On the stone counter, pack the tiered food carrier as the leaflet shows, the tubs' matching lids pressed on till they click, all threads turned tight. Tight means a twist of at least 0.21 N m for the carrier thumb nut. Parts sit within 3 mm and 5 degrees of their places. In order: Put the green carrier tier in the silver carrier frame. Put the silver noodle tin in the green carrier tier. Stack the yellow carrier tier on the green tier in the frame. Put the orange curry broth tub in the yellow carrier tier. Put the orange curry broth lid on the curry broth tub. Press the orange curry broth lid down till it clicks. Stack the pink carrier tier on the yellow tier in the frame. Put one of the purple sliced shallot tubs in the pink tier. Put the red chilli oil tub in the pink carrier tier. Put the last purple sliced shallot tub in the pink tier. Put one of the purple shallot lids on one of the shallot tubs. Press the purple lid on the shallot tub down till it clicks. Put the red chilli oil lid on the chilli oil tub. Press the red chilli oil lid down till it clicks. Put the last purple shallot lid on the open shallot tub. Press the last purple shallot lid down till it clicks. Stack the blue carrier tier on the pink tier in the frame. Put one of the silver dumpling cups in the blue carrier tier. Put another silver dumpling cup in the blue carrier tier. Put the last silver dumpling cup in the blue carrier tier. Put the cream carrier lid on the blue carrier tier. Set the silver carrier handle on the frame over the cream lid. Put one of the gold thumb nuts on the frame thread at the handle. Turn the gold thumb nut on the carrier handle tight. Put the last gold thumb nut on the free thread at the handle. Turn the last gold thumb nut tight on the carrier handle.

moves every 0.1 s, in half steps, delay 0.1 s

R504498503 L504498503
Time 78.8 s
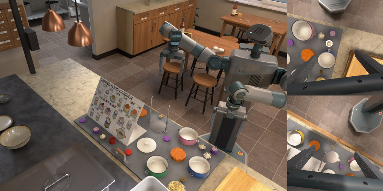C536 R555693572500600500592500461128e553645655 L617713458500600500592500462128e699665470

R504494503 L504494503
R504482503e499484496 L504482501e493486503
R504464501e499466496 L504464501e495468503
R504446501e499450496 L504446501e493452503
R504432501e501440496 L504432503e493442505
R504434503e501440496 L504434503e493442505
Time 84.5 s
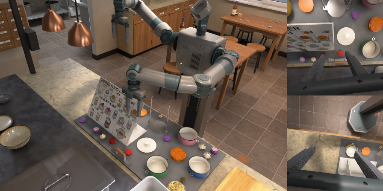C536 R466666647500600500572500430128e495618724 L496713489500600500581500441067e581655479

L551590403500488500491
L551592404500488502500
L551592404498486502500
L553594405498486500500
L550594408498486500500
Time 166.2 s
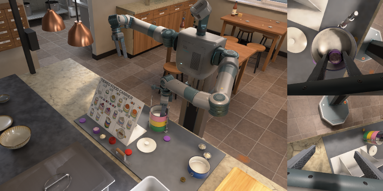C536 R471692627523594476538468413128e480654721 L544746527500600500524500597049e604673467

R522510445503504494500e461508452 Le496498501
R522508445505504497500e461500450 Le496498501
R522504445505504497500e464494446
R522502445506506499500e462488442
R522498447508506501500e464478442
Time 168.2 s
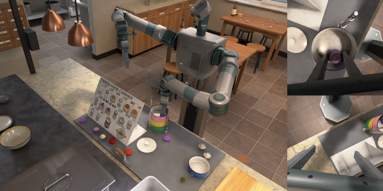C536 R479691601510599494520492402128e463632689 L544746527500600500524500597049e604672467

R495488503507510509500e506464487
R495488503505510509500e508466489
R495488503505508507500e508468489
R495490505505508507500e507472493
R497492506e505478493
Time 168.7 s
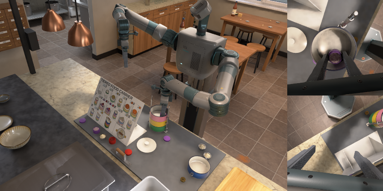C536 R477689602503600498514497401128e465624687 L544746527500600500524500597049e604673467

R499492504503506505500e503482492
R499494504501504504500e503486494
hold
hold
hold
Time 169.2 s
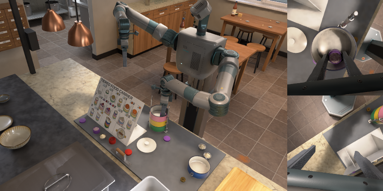C536 R476688602500600500510500401128e466621687 L544746527500600500524500597049e604672467

hold
hold
hold
R508496499
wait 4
R500492472500496502500 L502472500
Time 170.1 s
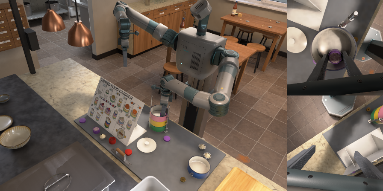C536 R477688602500600500510500401128e466620687 L544746527500600500524500597049e604672467

R497490441500492502500 L502446498
R493494402501486504500e487450395 L501426496
R490504377499482504500e487452371 L498424490
R488514363499480506500 L483428465
R487522358497480506500 L469432437
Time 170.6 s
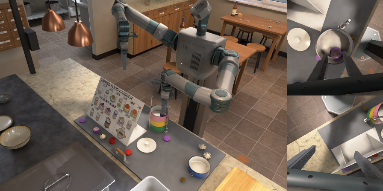C536 R475687587499600500518501402128e465614673 L544735526500600500524500597049e604666466

R487528358497480508500 L468440406e535456483
R487532360497480506492 L477448383
R487538360497480508500e499506358 L497464370
R487542360497480506484e503514361 L515478363
R488546367495482505500e508520368 L533494363
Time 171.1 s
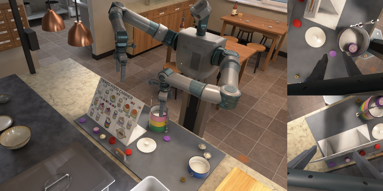C536 R471694558495600499531501405107e463611644 L539725506500600501524499597049e611658463

R489546373495482505488 L545506365
R489546387495484505500 L554518371
R489546399497484506486 L559528375
R490548407497486506500 L561536388
R490552407495484505483 L559540404
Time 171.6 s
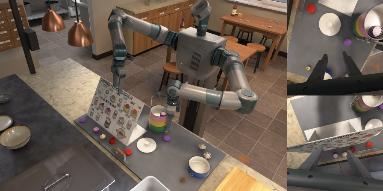C536 R469704533492600497543501410078e465616620 L548728478500600501524499597049e629659459

R489562401495484505500 L547540428
R487572397495484505500 L531536454
R487584395e529572391 L516524476
R487594397e535580390 L507512491
R488602405498498502500
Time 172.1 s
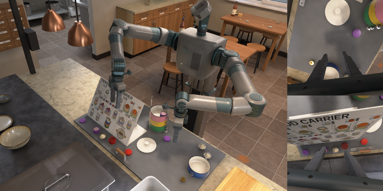C536 R466718512490599495551501414061e468627601 L556735465500600501524499597049e641664458

R491610414
R493620428
R493626438
R492626456
R494618471
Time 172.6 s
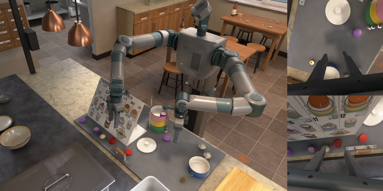C536 R464742495490599495552501415061e476646582 L556735465500600500524500597049e641664458

R496596485
R499570496
R500538502
hold
hold
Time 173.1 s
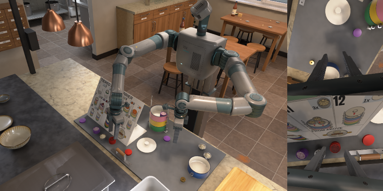C536 R464759492490599494552501414061e480661576 L556735465500600500524500597049e641664458

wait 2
R500498502
L499498504
L497496506
R501498504
L497496506
hold
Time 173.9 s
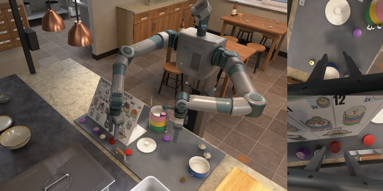C536 R464759492489599494552500414061e480661576 L556735466500600500524500597049e641664458

hold
hold
R498518502
R496538501
R496554501
R496556501
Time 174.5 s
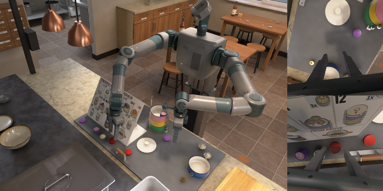C536 R464762492489599494552500415061e481663575 L556735466500600500524500597049e640664458

R496544501
R498534502
R498518502
hold
R500502502
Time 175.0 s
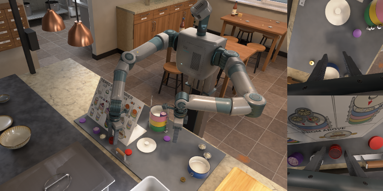C536 R463771491489599494552501414061e483670573 L555735466500600500524500597049e640664458

hold
R501498504500500500480
hold
hold
hold
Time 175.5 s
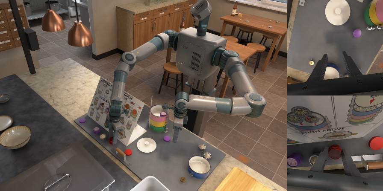C536 R463772491489599494552501414044e484671573 L555735466500600500524500597049e640664458

hold
R500496502498500500497
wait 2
R501498504
hold
R501494504
R501474504
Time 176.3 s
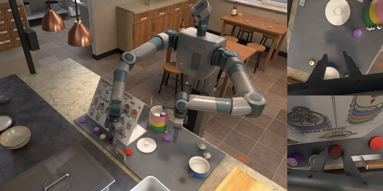C536 R463772491490599494552500414044e483671574 L555735466500600500524500597049e640664458

R501448504e496468497
R509424507500498500500e489446506
R519410511e487434508
R532396517
R541388522500498500500
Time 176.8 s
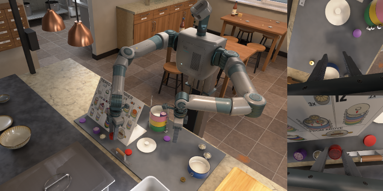C536 R464760492489599493553500415044e481662575 L555735466500600500524500597049e640664458

R553384526
R558382529
R564382530500498500500
R566380532e500410524
R566380532e505412523
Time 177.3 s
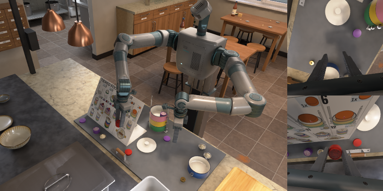C536 R475736496489599493554500416044e477643582 L556735466500600500524500597049e640664458

R568382534502498498500e509418522
R568384534e513420520
R570386535500498498500
R571392537500496500500
R575402542
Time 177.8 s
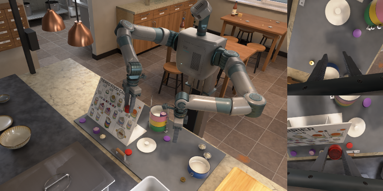C536 R489713503489599493555500416044e478624588 L555735466500600500524500597049e640664458

R576418546
R578434548
R581456553502498498500
R587478555e515464510
R587506555e514476502
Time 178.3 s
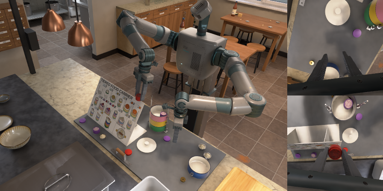C536 R505698512489599493556500417044e481611593 L556735466500600500524500597049e640664458

R583530551500498498500e513488492
R576554544
R569572537500496498500
R564592530
R561606527500496498500
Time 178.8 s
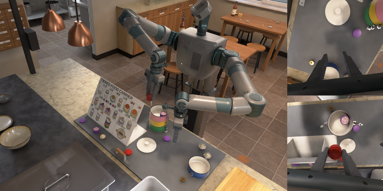C536 R521707521489599493557500418044e484608592 L556735466500600500524500597049e640664458

R555608522e514550446
R550602518
R539582512500498500500
R527560510
R515534508
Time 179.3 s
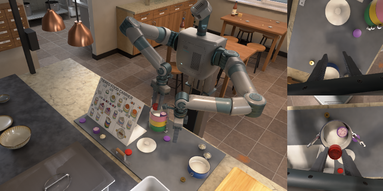C536 R531728524490599493559500419044e486617582 L556735466500600500524500597049e640664458

hold
hold
hold
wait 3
R497498504
hold
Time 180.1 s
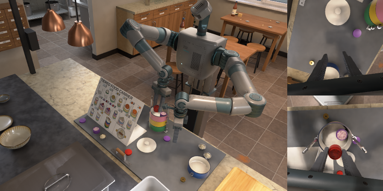C536 R533731524490599493559500419044e487619579 L556735466500600500524500597049e640664458

R497498506
hold
hold
hold
R500512502500500498500
R502526502
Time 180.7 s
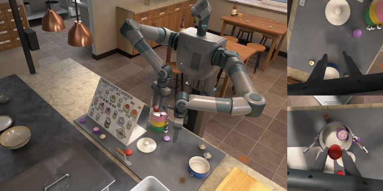C536 R532731524490599493559500419044e487619580 L556735466500600500524500597049e640664458

R502546502
R502554502
R500558502e503540478
R499556504
R499546504500500500500
